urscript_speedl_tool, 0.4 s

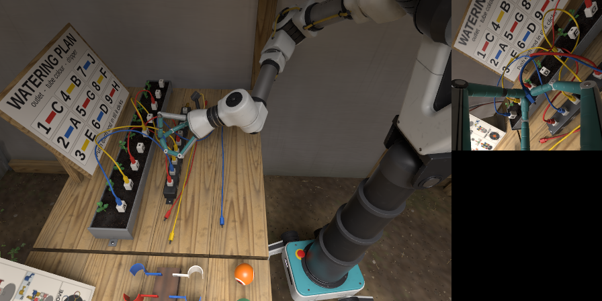R -214 598 559, -88 48 3, 48 88 5, 9, tips 0 -9 165, 12 8 167, -9 2 166. Base. Camera 786, 0 76 66, 100 -1 0

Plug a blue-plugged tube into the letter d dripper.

speedl(in_tool([0.087, 0.005, 0.154, 0.19, 0.20, -0.56]), a=5)
rq_move(255)
set_thumb([0.000, 0.000, 0.000])
set_index([0.000, 0.000, 0.000])
set_middle([0.000, 0.000, 0.000])
set_base([0.000, 0.000, 0.000])
